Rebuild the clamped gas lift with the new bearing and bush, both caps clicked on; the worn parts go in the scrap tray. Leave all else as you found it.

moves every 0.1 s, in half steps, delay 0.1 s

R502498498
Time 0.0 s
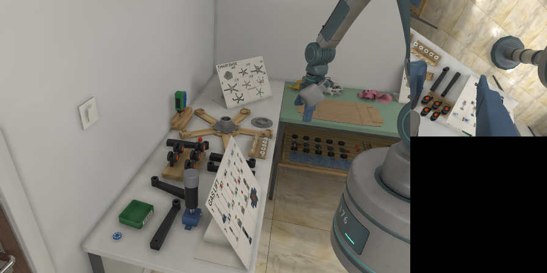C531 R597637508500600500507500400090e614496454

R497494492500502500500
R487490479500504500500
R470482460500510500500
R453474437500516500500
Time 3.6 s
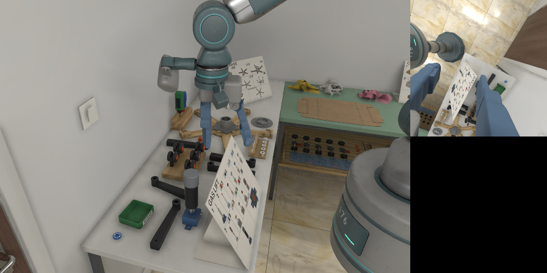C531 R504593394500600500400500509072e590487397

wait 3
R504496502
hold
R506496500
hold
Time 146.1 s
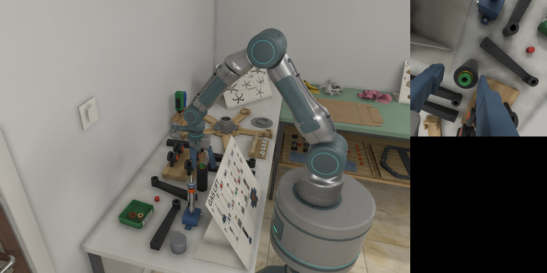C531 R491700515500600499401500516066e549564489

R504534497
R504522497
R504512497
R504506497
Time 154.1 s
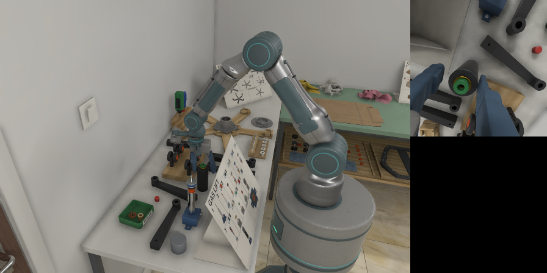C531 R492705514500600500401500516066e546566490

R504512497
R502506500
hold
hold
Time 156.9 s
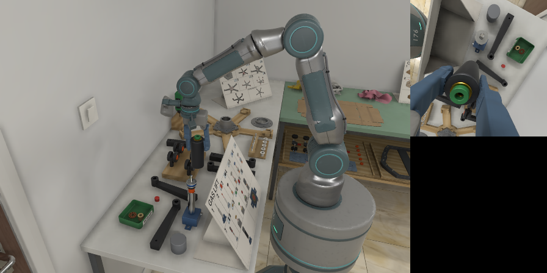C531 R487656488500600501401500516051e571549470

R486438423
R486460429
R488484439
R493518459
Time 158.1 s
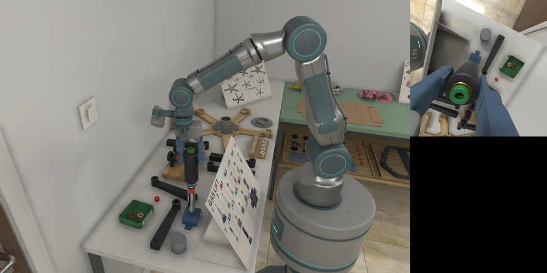C531 R483657466500600500401500516051e568550464

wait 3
R502496502
hold
hold
R504494499
hold
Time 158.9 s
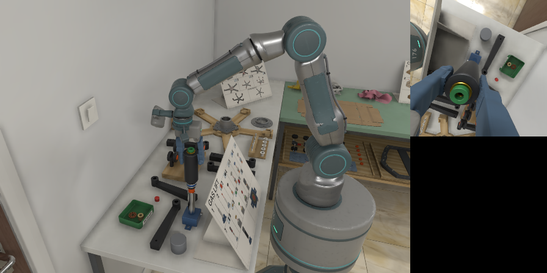C531 R483657467500600500401500516051e568550464

R502496500
R502504500
R502516500
R502538500
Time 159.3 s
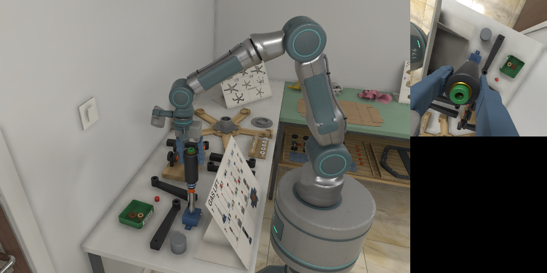C531 R483658467500600500401500516051e568550464

R502556500
R502566500
R502566500
R504556499
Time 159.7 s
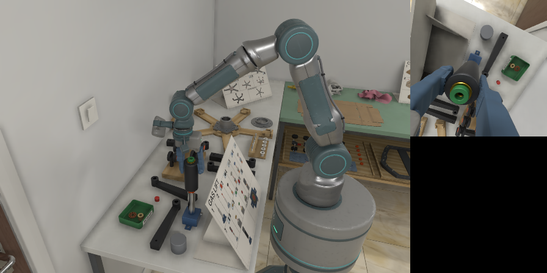C531 R483669467500600500401500516051e562552464

R504542499
R504526499
R502514500
R502504500
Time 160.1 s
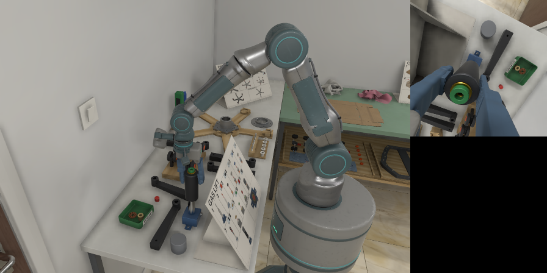C531 R483679467500600500401500516051e557555464

hold
hold
hold
R502498500
R502502500
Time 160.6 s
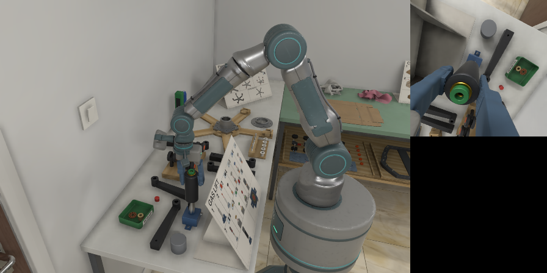C531 R483681467500600500401500516051e556555464

R502506500
R502506500
R502506500
R502506500
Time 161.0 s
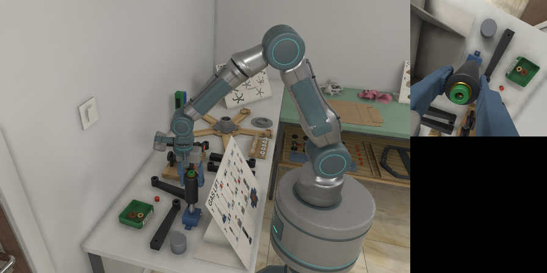C531 R483682467500600500401500516051e555556464

R504506499
R504506499
R502508500
R502508500
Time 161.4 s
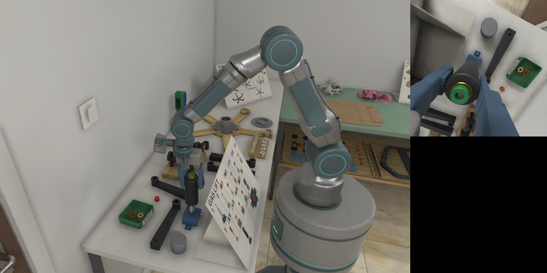C531 R483685467500600500401500516051e554556464

R502504502
hold
hold
hold
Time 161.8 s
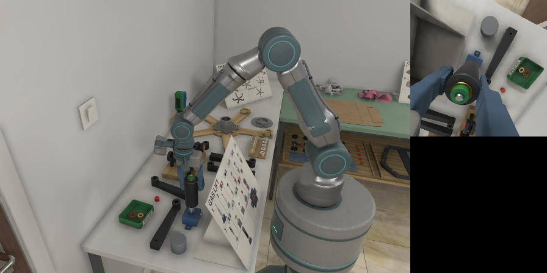C531 R483687467500600500401500516051e553557465

R502500500
R502504500
R502506500
R502504500
hold
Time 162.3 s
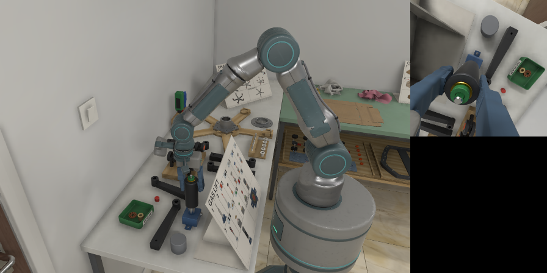C531 R483688467500600500401500516051e552558465

R502500500500500500513
hold
hold
hold
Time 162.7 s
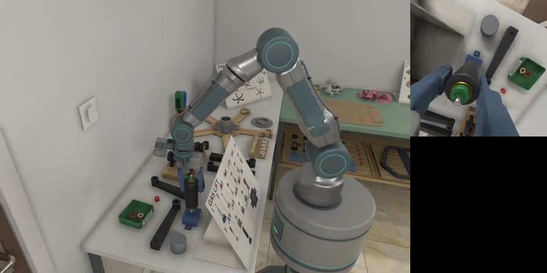C531 R483689467500600500401500516061e551558465

hold
hold
R502484500
R500466500
R498438500
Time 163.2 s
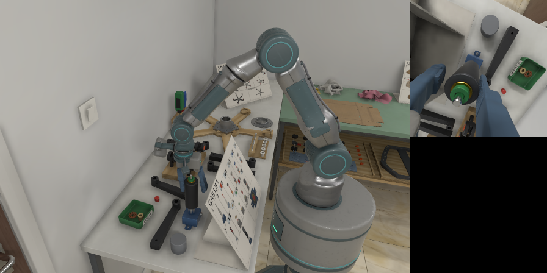C531 R483688467500600500401500516064e552558465

R500416500
R498402502
R493406507
R470430525500500502500
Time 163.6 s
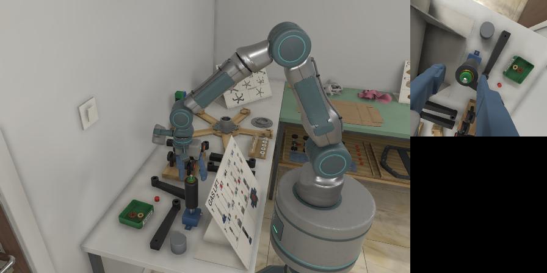C531 R482673467500600500401500516064e560553464

R446462541
R429502557501500504500
R421532560501500504467
R425554560501500506500
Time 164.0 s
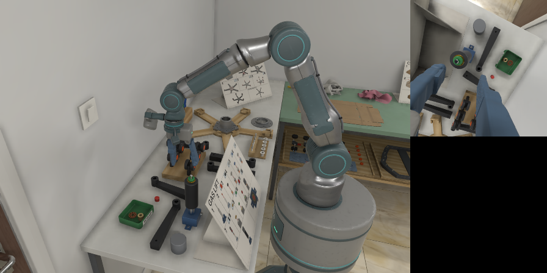C531 R472664474498600500401498516064e557555467

R431566553501500508500
R440578548501500508500
R447586541502502508500
R457596536502502508500
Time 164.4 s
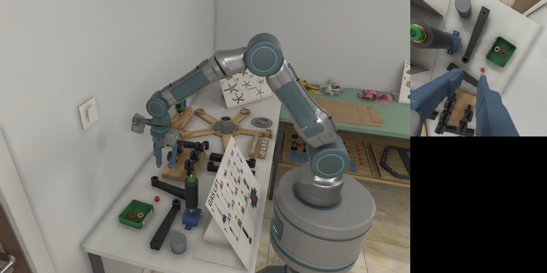C531 R458677485495600500401495516031e542565473

R462600529502500508500
R471604524502500508500
R478604518502500508500
R488594509
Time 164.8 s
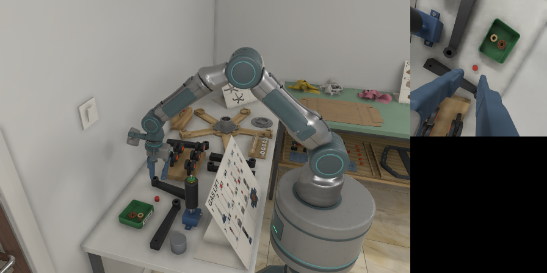C531 R449697492491600501402491516031e530576477

R495580504502500506500
R498556501
R502534499
R502514499
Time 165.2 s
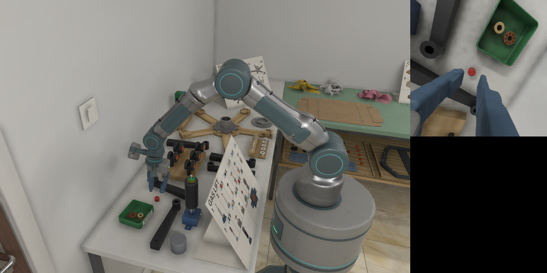C531 R447714494489599501402488516031e523585479

hold
hold
hold
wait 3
R502506499
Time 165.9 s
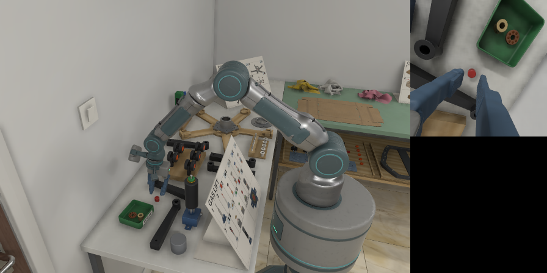C531 R447716494488599502402488516031e523586479

R499518498
R499528498
R501532498
R504530499
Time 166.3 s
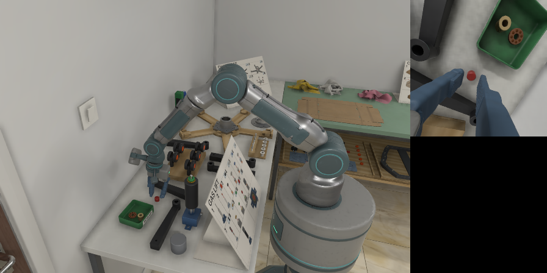C531 R447721494488599502402488516031e521589480

R504526499
R504518499
R504512499
hold
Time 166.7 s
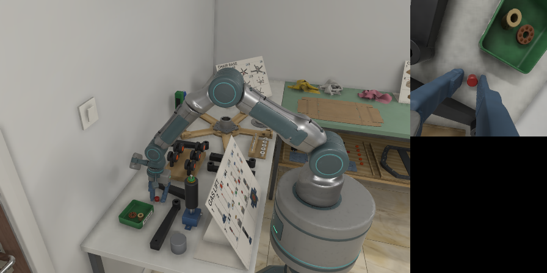C531 R447726494488599502402488516031e519592480

hold
R501496498500500500478
hold
hold
hold
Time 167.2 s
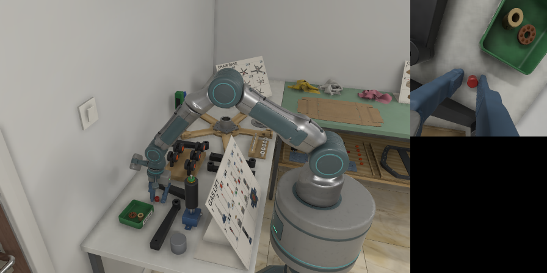C531 R447727493488599502402488516030e519593480

hold
hold
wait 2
R502482499
R504462499
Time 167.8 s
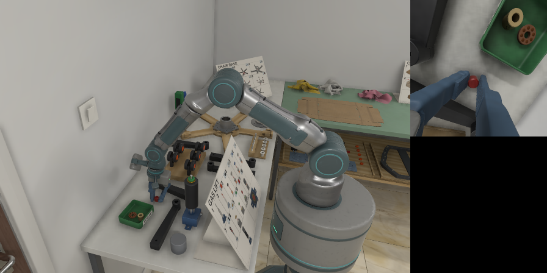C531 R447727493488599502402488516020e519593480

R507430496
R516406491
R524390482
R533390477
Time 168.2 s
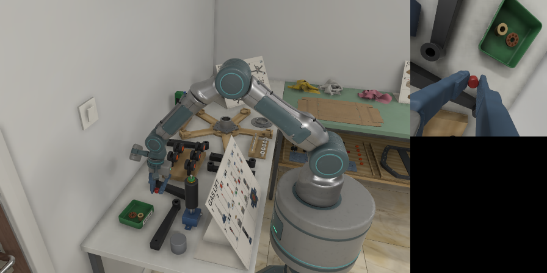C531 R449712492487599502402487516020e524584479

R539394471
R546398467
R553400462
R558404458
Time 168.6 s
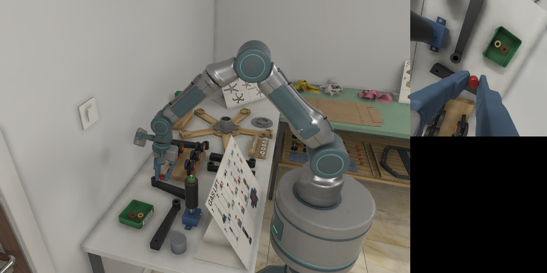C531 R457690486487599502402487516020e537569474

R563410455
R567416453
R572422450
R573430447
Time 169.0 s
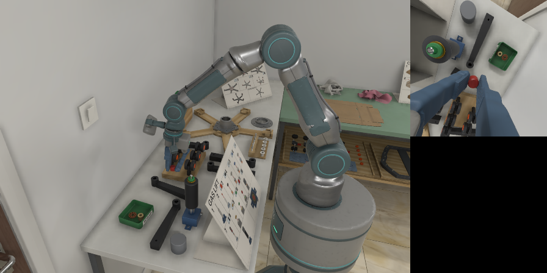C531 R470673477487599502402487516020e554556469

R571450448
R565472454
R548504466
R529526480
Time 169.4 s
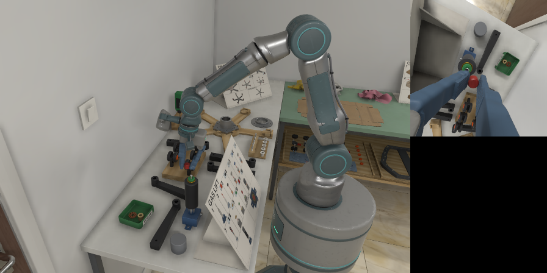C531 R484664468487599502402487516020e570549464

R514532491
R506522498500500500500
hold
hold
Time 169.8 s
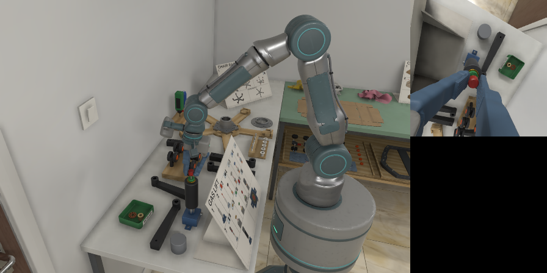C531 R486670466488599502402488516020e570549464

hold
R500498500501500502500
R500500500501500504500
R502504499500500506500
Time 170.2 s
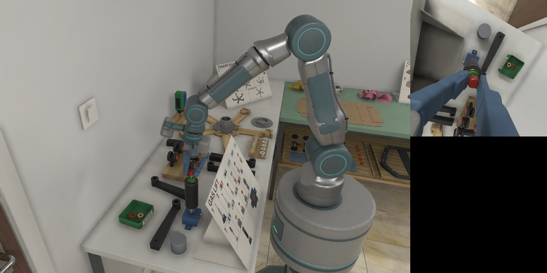C531 R486670466487599502402487516020e570549463

R502506499
R502508499501500502500
R502508499
R502506499
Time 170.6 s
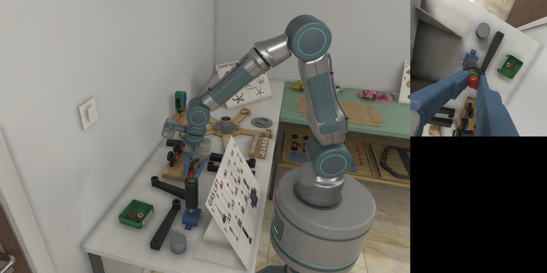C531 R486672466485599502402485516020e570549463

hold
hold
hold
R503504501
R503512501
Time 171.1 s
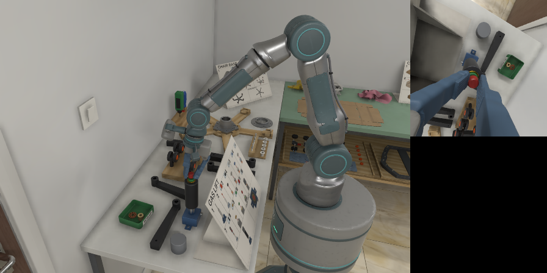C531 R486672466485599503403485516020e570549463

R502514499
R502514499
hold
hold
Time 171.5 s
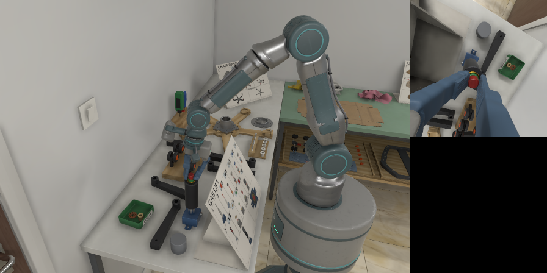C531 R486674466485599502402485516020e568549463

R502508499
R502502499
R502498499
R502492499
hold
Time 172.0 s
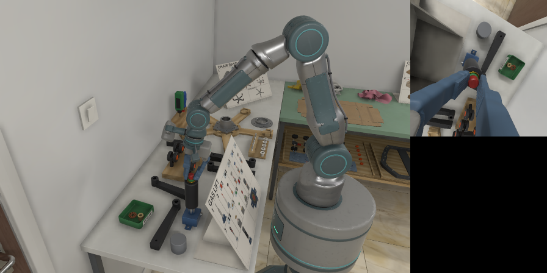C531 R486674466485599502402485516020e569549463

hold
R502494499
R500496500
hold
R500496500500500500510
R500496500500500500509
hold
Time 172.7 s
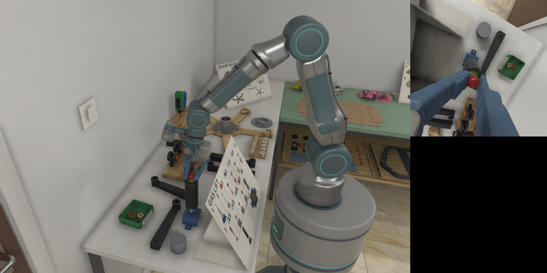C531 R486673466485599502402485516022e569549463

hold
hold
hold
R502486499
R500472500
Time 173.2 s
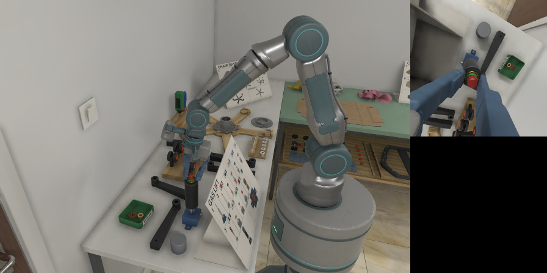C531 R486673466485599502402485516029e569549463

R497452497
R496444489
R486462467499500498500
R477494445499500496540
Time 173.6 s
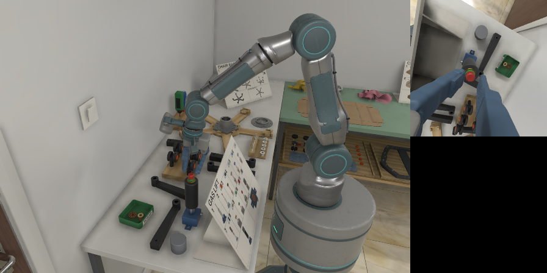C531 R485664464485599502402485516029e573548463

R470532430500500494540
R469554426499500492540
R471568429498498492525
R474576433498500492500
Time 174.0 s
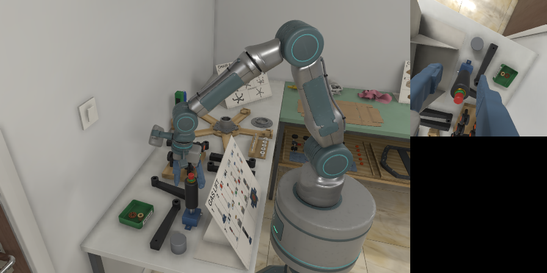C531 R478671450490600502402490516072e564552459

R477582440498500492500
R478586446496500493500
R481590455497500495500
R486592462497500495500
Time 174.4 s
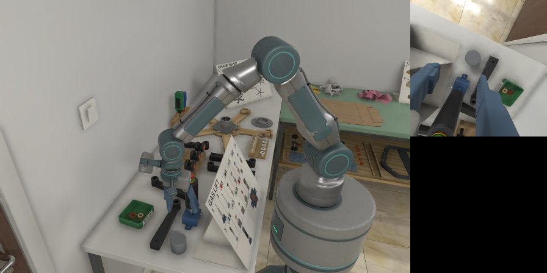C531 R473689438497600501401496516073e548561452

R493584473
R495570485498500498500
R499546494
R500528498
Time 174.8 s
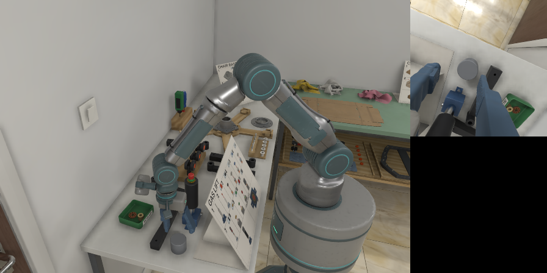C531 R471706433500600500401500517073e536571448

R502512500
R502502502500498500500
hold
R502496502500500500500
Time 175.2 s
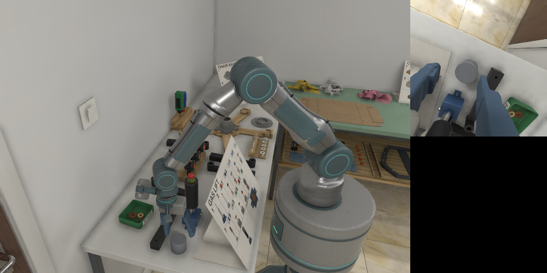C531 R471708433500600500401500516073e534573447

hold
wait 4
R500510502
R500526502
R502546502
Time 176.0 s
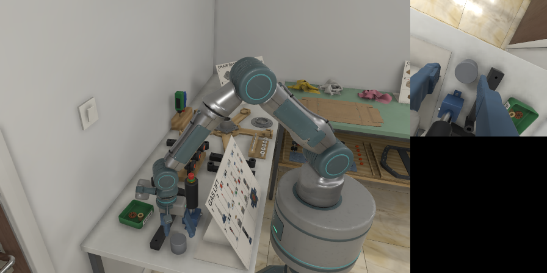C531 R471710433500600500401500516073e533574447

R502556502
R504552501
R502542500
R504528499
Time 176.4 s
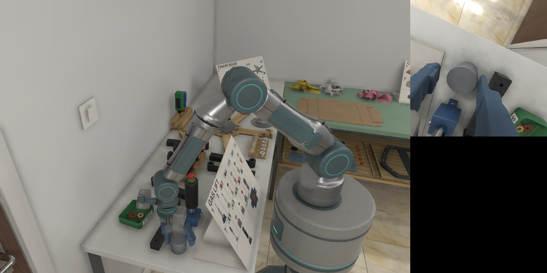C531 R471721433500600500401500516073e528580446

R504516501
R504506501
hold
hold
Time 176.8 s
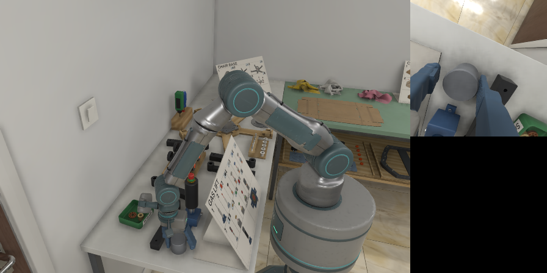C531 R471724433500600500401500516073e526583445

R500496502500500500475
hold
hold
R502498500
hold
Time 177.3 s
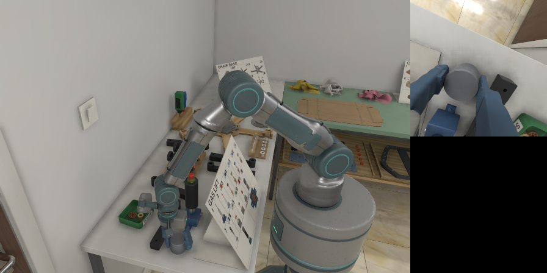C531 R471724433500600500401500516058e526583445

hold
R502498502
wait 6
R502482502
R502462502
R501430504
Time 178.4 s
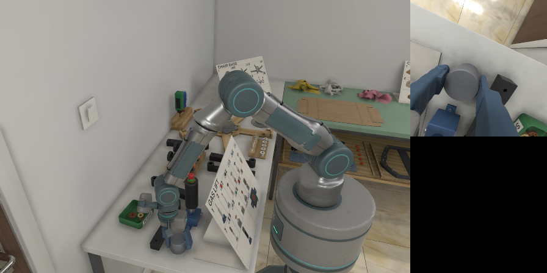C531 R471723433500600500401500516058e526582445

R503406506
R504388510
R507384515
R508384521
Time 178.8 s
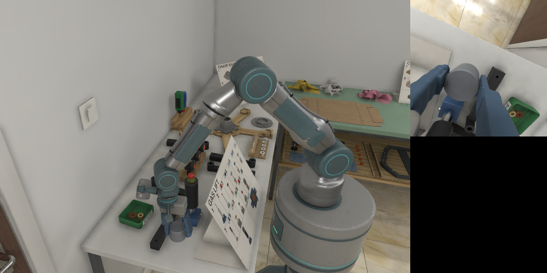C531 R471706434499600500401499516058e535572448

R509386527
R511388533
R515390540
R516394550
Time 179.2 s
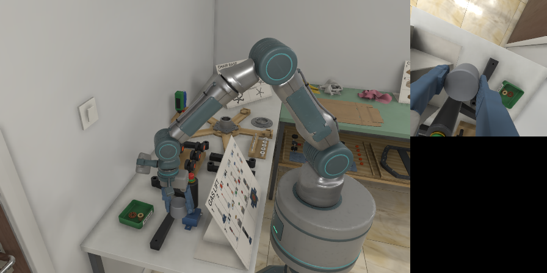C531 R473683439499600500401499516058e548561453

R520400560
R522414571
R525430581
R528462585
